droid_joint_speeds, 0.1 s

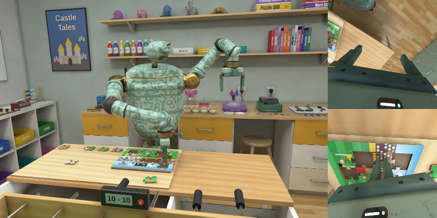R joints 88 9 -97 78 -129 93 -43, 516 -6 34, 0 1 -100, 100 -7 -1, 11. L joints 25 138 -9 117 163 -91 39, 353 415 359, 0 0 -100, 0 100 0, 110. Torso joints 246. Base. Camera 1691 -174 555, -97 14 -21, 15 99 -2

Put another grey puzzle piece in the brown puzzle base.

[0.00, -0.01, 0.00, -0.01, 0.00, 0.01, 0.00, 0.69, 0.00, 0.00, 0.00, 0.00, 0.00, 0.00, 0.00, 0.00, 0.000, 0.000, 0.000, 0.00]
